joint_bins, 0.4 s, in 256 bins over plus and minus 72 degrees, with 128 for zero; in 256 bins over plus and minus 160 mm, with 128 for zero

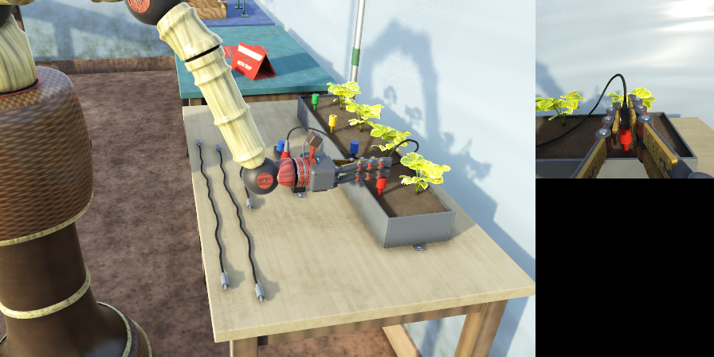R joints 50 67 26 61 146 67 15, 704 -586 153, 95 -33 -1, -33 -95 -1, 12. Torso joints 361. Base. Camera -36 -1260 670, 47 73 -50, 84 -54 2

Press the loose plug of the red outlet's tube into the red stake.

128 128 128 128 128 128 128 0 128 128 128 128
